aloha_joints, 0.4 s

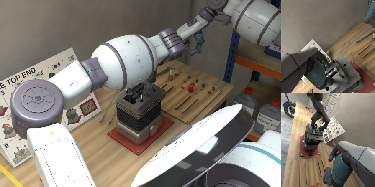R joints 22 100 26 89 128 -77 -51, 638 -587 1049, 1 0 -100, 59 81 1, 13, tips 24 34 133, 26 82 135, 9 54 93. L joints 149 -7 -91 90 78 -99 93, 630 -311 1041, -1 15 -99, -100 -3 1, 36, tips 22 -31 153, 30 -88 154, 6 -86 155. Torso joints 285. Base. Camera -30 322 1786, 55 -53 -65, -70 -71 -1
[2.606, -0.126, -1.587, 1.566, 1.356, -1.723, 1.630, 0.30, 0.022, -0.031, 0.153, 0.030, -0.088, 0.154, 0.006, -0.086, 0.155, 0.383, 1.737, 0.451, 1.552, 2.228, -1.347, -0.898, 0.11, 0.024, 0.034, 0.133, 0.026, 0.082, 0.135, 0.009, 0.054, 0.093, 0.285, 0.000, 0.000, 0.000]

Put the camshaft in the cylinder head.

[2.613, -0.126, -1.578, 1.561, 1.362, -1.730, 1.623, 0.35, 0.022, -0.026, 0.153, 0.030, -0.093, 0.155, 0.006, -0.089, 0.155, 0.383, 1.737, 0.451, 1.552, 2.228, -1.348, -0.898, 0.12, 0.024, 0.034, 0.133, 0.026, 0.083, 0.135, 0.009, 0.054, 0.093, 0.285, 0.000, 0.000, 0.000]
